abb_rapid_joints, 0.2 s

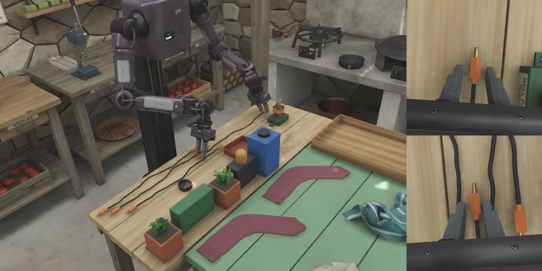R joints 8 22 -38 93 13 -95 115, 446 -209 19, 9 -38 -92, -99 2 -10, 22. L joints 3 23 -19 94 -26 -90 134, 453 281 20, 10 37 -92, 99 -3 10, 30. Torso joints 830. Base. Camera 1422 -1171 1014, -59 60 -55, 74 67 -7
T_ROB_R: MoveAbsJ [8.0,21.7,-38.5,92.7,13.2,-94.8,115.3], vmax, fine, tool0;
T_ROB_R: g_MoveTo 22.0;
T_ROB_L: MoveAbsJ [2.8,23.0,-18.7,93.5,-26.0,-90.0,134.1], vmax, fine, tool0;
T_ROB_L: g_MoveTo 29.9;
Set_torso [829.8];
Set_base [0.0,0.0,0.0];

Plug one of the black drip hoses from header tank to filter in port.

T_ROB_R: MoveAbsJ [8.0,21.7,-38.6,92.4,13.3,-94.6,115.4], vmax, fine, tool0;
T_ROB_R: g_MoveTo 22.2;
T_ROB_L: MoveAbsJ [3.1,23.2,-18.9,93.1,-25.9,-89.6,134.2], vmax, fine, tool0;
Set_base [-0.1,-0.1,0.0];
